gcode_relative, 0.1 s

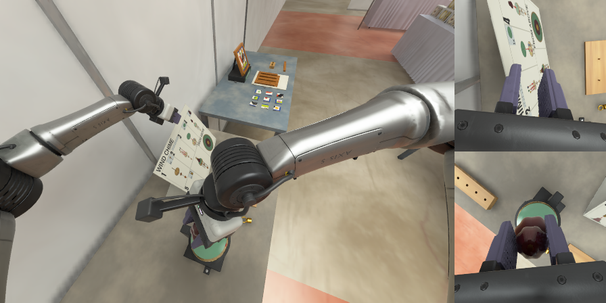R 301 46 416, -20 46 -87, 92 40 0, 36. L 725 160 353, 46 -30 -84, -54 -84 0, 25. Base. Camera 234 -7 749, 60 -6 -79, -9 -100 0

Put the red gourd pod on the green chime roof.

T1 G91 G1 X0.8 Y0.1 Z-2.3 A0.0 B0.0 C0.0 S25.6
